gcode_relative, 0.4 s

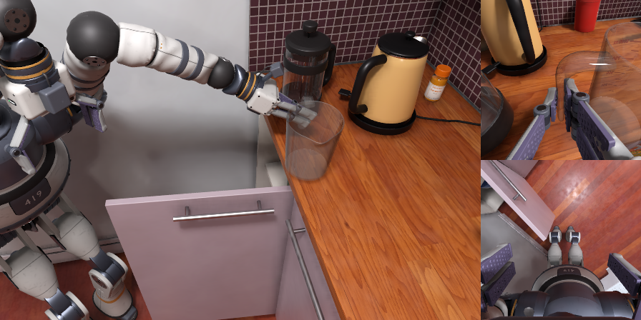R 279 33 1106, 0 0 -100, 0 -100 0, 120. L 511 491 980, 75 46 -48, 52 -85 -1, 8. Camera 779 -182 1537, -40 58 -71, 83 56 0

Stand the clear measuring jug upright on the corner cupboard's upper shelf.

T2 G91 G1 X-5.3 Y-1.2 Z12.5 A0.0 B0.0 C0.0 S0.0
